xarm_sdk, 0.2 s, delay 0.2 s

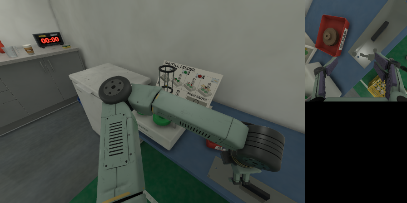R 368 -371 68, 24 -36 -90, -90 26 -34, 96. Base. Camera 239 -27 514, 76 -25 -59, -31 -95 0
arm.set_servo_cartesian([367.7, -371.0, 67.8, -159.2, -15.4, -112.0])
arm.set_gripper_position(681)
base.move(0.0, 0.0, 0.0)

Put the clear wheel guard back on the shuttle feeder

arm.set_servo_cartesian([291.4, -424.3, 41.1, -173.5, -32.5, -69.1])
base.move(-0.1, 0.0, 0.0)
